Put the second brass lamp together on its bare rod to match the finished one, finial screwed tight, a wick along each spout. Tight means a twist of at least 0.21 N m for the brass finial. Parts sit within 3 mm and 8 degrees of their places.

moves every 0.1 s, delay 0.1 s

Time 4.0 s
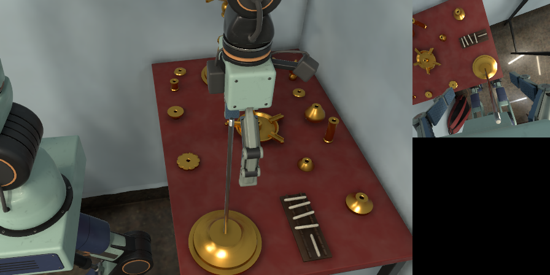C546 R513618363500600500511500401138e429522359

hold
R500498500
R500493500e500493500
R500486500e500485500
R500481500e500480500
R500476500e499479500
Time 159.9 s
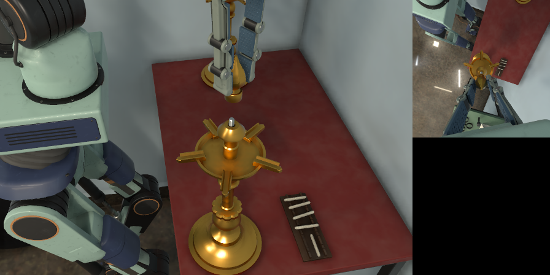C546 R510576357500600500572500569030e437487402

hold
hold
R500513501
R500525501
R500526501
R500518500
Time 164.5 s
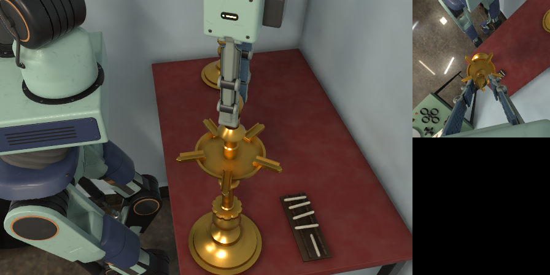C546 R510589358500600500530500595041e440487400

R500500500500477500500
R500500500500457500500
R500500500500448500500
R500500500501446500500
R500499500501445500500
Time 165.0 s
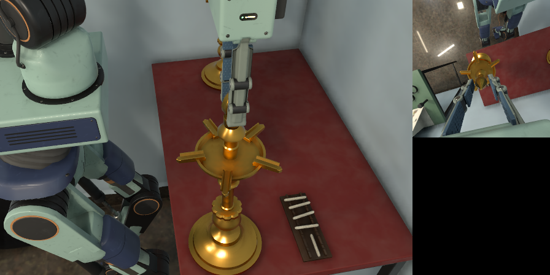C546 R510588358500600500458500591041e440487400

R500499500500445500500
R499500500500446500500
R499500500500446500500
R500500500500446500500
R500500500500447500500
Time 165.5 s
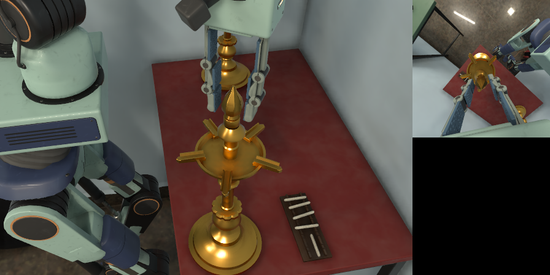C546 R510588358500600500401500511041e439487400

R500500500500445500500
R500500500500445500500
R500500500500446500500
R500500500500446500500
R500500500500445500500
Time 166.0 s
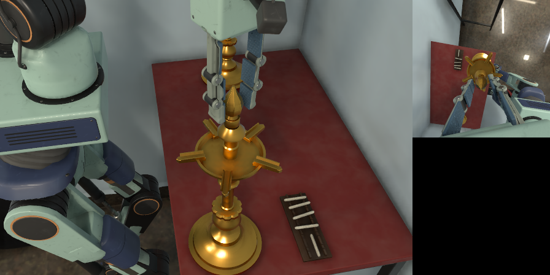C546 R510588358500600500439500421041e439487400

R500500500500445500500
R500500500500445500500
R500500500500446500500
R500500500500446500500
R500500500500446500500
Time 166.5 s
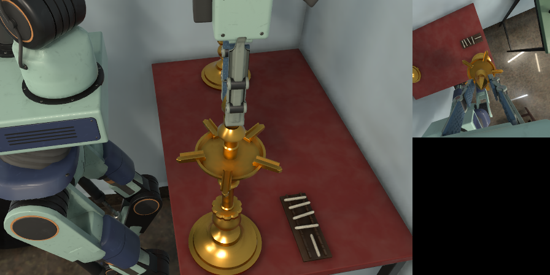C546 R510588358501600500537500407041e439487400

R500500500500446500500
R500499500500445500500
R500500500500446500500
R500500500500447500500
R500500500500446500500
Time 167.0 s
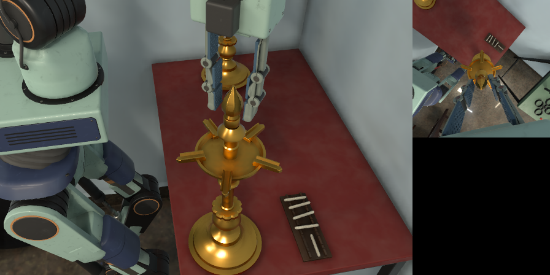C546 R510588358500600501598500482041e439487399

R500500500500449500500
R500500500500469500500
R500500500500489500500
hold
R500500500500500500474
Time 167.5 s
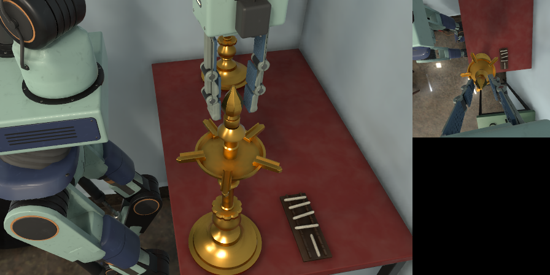C546 R510588358500600501595500531041e439487399

hold
hold
hold
hold
hold
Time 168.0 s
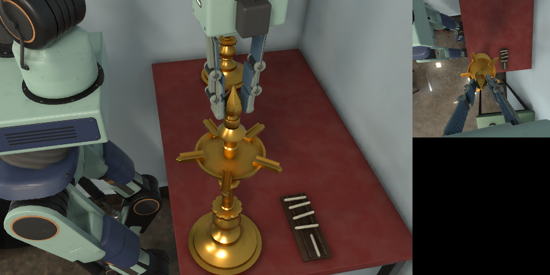C546 R510588358500600501595500531030e439487399

R500500500500504500500
R500500500499523500500
R500500500499544500500
R500500500500554500500
R500500500500556500500
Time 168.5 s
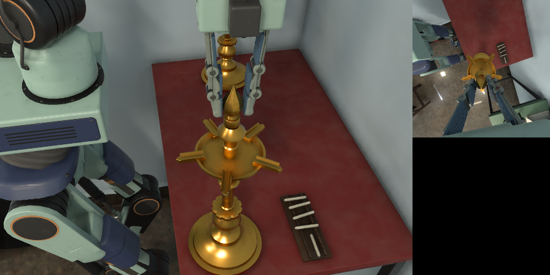C546 R510588358500600500597500476030e439487400

R500500500500554500500
R500500500500555500500
R500500500500556500500
R500500500500556500500
R500500500500556500500
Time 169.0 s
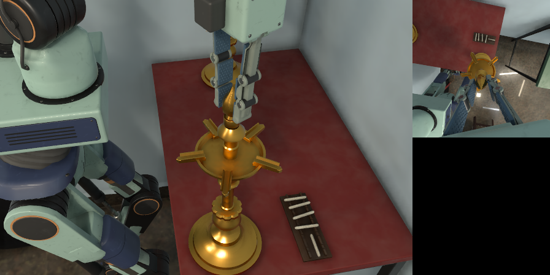C546 R510588358500600500529500404030e439487400

R500500500500555500500
R500500500500554500500
R500500500500556500500
R500500500500556500500
R500500500500556500500
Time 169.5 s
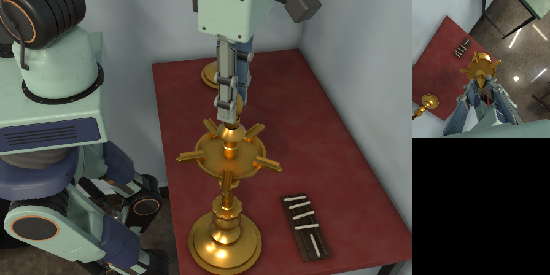C546 R510588358500600500440500420030e439487400

R500500500500555500500
R500500500500554500500
R500500500500555500500
R500500500500555500500
R500500500500555500500
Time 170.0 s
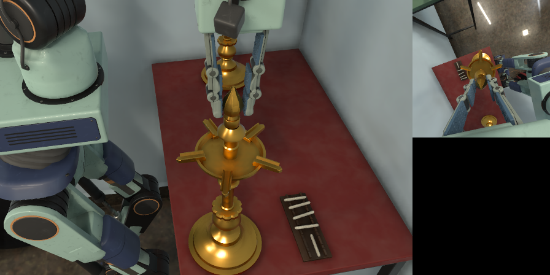C546 R510588358500600500401500512030e439487400

R500500500500555500500
R500500500500556500500
R500500500500555500500
R500500500500555500500
R500500500500555500500
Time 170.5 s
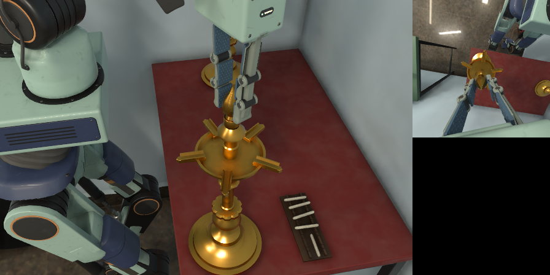C546 R510588358500600500459500591030e439487400

R500500500500556500500
R500500500500551500500
R500500500500533500500
hold
hold
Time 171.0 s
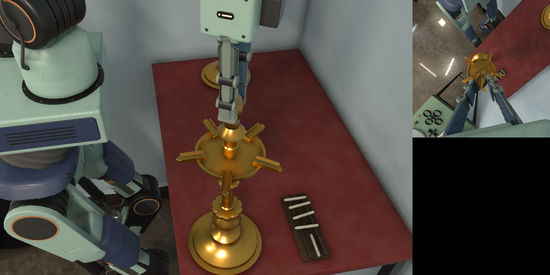C546 R510588358500600500538500592030e439487400

hold
R500500500500500500514
R500500500500500500511
hold
hold
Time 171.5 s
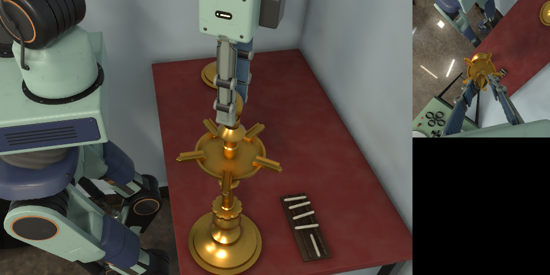C546 R510588358500600500539500592041e439487400

R500500500500488500500
R500500500500466500500
R500500500500451500500
R500500500500447500500
R500500500500446500500
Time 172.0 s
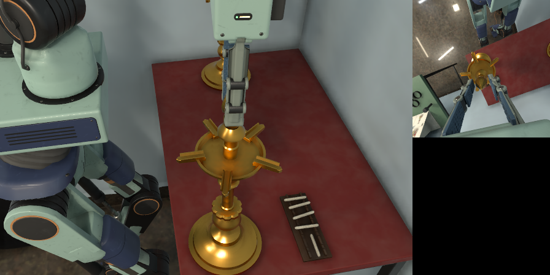C546 R510588358500600500476500597041e439487400

R500500500500446500500
R500500501500445500500
R500500500500446500500
R500500500500446500500
R500500500500446500500
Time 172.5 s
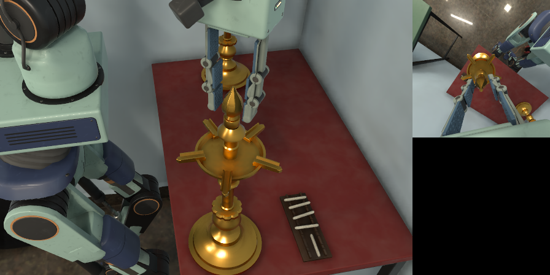C546 R510588358500600500405500530041e439487400

R500500500500446500500
R500500500500446500500
R500500500500445500500
R500500500500446500500
R500500500500446500500
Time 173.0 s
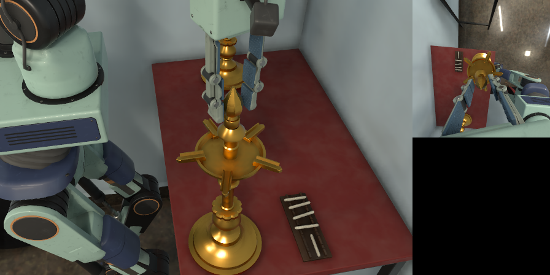C546 R510588358501600500432501427041e439487400

R500500500500446500500
R500500500500445500500
R500500500500446500500
R500500500499446500500
R500500500499446500500
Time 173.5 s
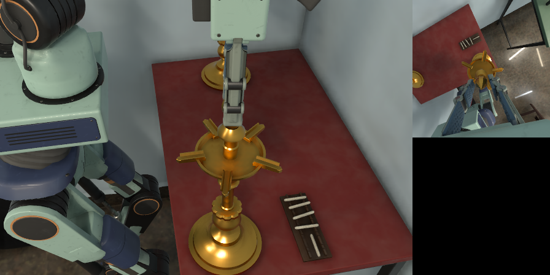C546 R510588358500600500527500404041e439487400

R500500500500446500500
R500500500500445500500
R500500500500446500500
R500500500500445500500
R500500500500445500500
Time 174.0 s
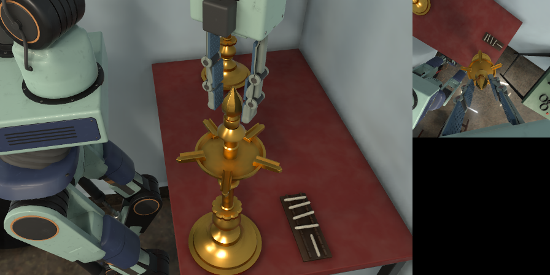C546 R510588358500600500597500474041e439487399

R500500500500447500500
R500500500500458500500
R500500500500479500500
hold
hold
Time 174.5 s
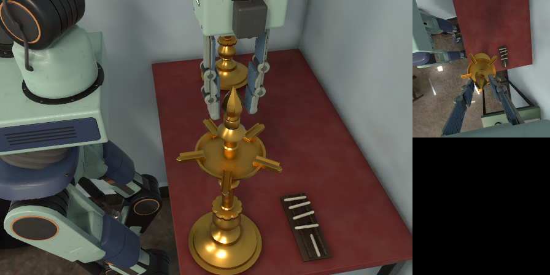C546 R510588358500600500597500522041e439487399

R500501500500500500474
hold
R500500500
hold
hold
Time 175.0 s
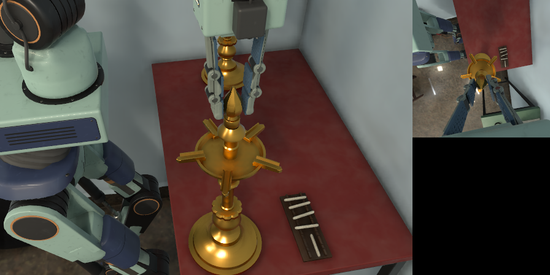C546 R510589358500600500597500523030e439487399

hold
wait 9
Re501500504
hold
hold
hold
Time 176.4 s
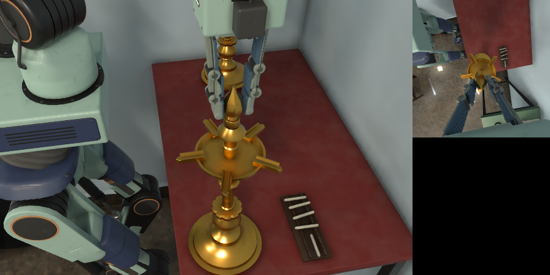C546 R510589358500600500597500522030e440487400

hold
Re502500504
hold
hold
hold
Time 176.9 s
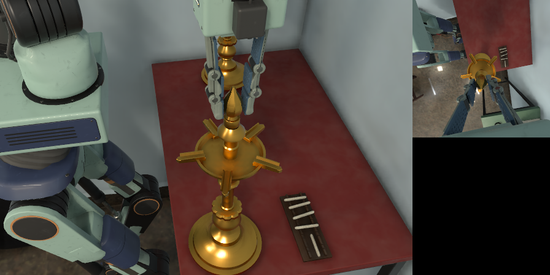C546 R510589358500600500597500522030e440487401

Re502500505
hold
R500500500500513500500
R500500500500535500500
R500500500500550500500
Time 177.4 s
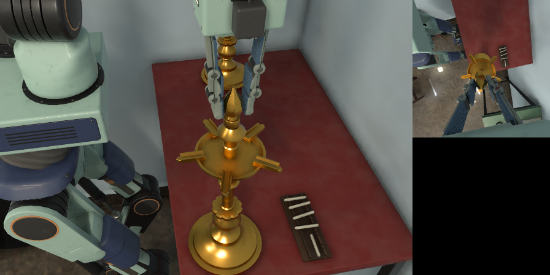C546 R510589358500600500600500499030e441487402

R500500500500555500500
R500500500500556500500
R499500500500556500500e502500505
R499500500500555500500
R499500500500556501500
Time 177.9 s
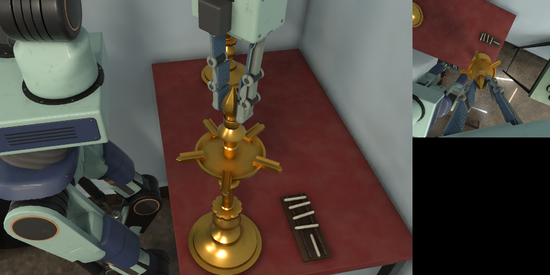C546 R510589358501600500549500413030e441487403

R499500500500555501500
R499500500500556500500e503500505
R499500500500555500500
R499500500500554500500
R499500501500555500500e504501506
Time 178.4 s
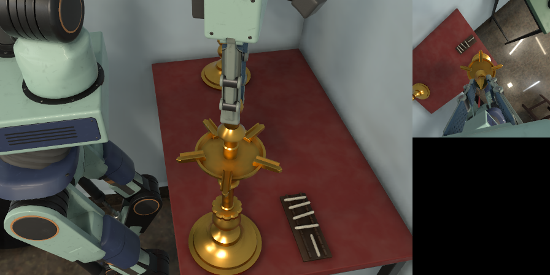C546 R510589358500600500450500413030e442487404

R499500501500556500500e506501509
R499500501500556500500e508501512
R499499501500555500500e512502517
R500499501500554500500e519505525
R500499501500555500500
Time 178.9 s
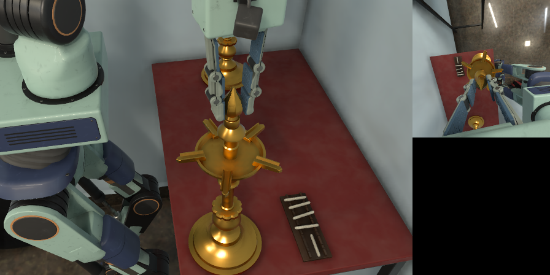C546 R510589358500600500400500499030e447488412

R500499501500556500500e530512536
R500499501500555500500
R500499501500554501500
R500499501500554501500
R500499501500556501500
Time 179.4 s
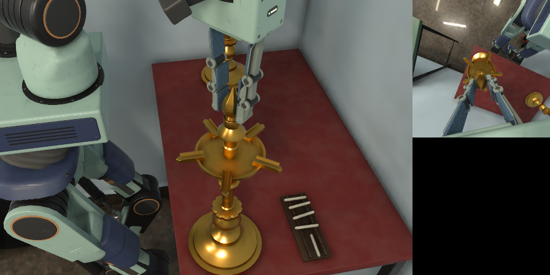C546 R510589358501600500440500580030e464496429

R501499501500555501500e536527527
R501499501500554501500
R501499501500554501500
R501499501500542500500
R501499501500521500500
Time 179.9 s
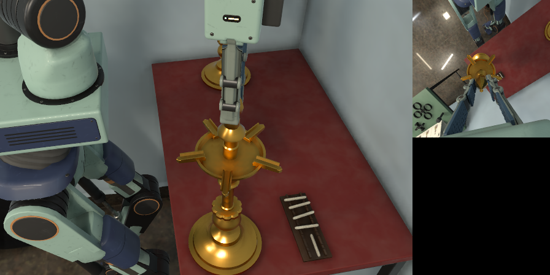C546 R509589358500600500543500590030e481509440

hold
hold
R501499501500499500515
R501499501500499500511
hold
